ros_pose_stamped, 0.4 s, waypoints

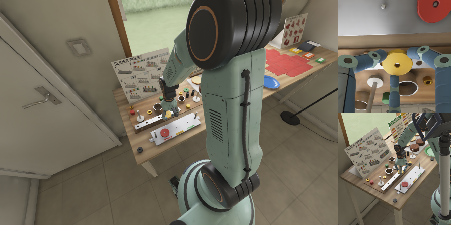R 388 -27 75, 0 0 -100, 56 83 0, 45, tips 0 -23 146, 27 15 146, -33 19 146. Base. Head -30 55. Camera 34 174 670, 50 -29 -82, -50 -87 0
pose: {position: {x: 0.3875, y: -0.0271, z: 0.0749}, orientation: {x: 0.294, y: 0.956, z: 0.001, w: 0.000}}
gripper: {position: 0.0455}
thumb: {thumb_x: 0.0000, thumb_y: -0.0234, thumb_z: 0.1456}
index: {index_x: 0.0267, index_y: 0.0152, index_z: 0.1460}
middle: {middle_x: -0.0332, middle_y: 0.0187, middle_z: 0.1463}
base: {forward: 0.0000, left: 0.0000, turn_left: 0.000}
head: {pan: -0.524, tilt: 0.955}

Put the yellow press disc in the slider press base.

pose: {position: {x: 0.3145, y: -0.0380, z: 0.0605}, orientation: {x: 0.280, y: 0.960, z: 0.000, w: -0.002}}
gripper: {position: 0.0307}
thumb: {thumb_x: 0.0000, thumb_y: -0.0189, thumb_z: 0.1439}
index: {index_x: 0.0181, index_y: 0.0105, index_z: 0.1431}
middle: {middle_x: -0.0244, middle_y: 0.0141, middle_z: 0.1444}
base: {forward: 0.0001, left: -0.0004, turn_left: 0.001}
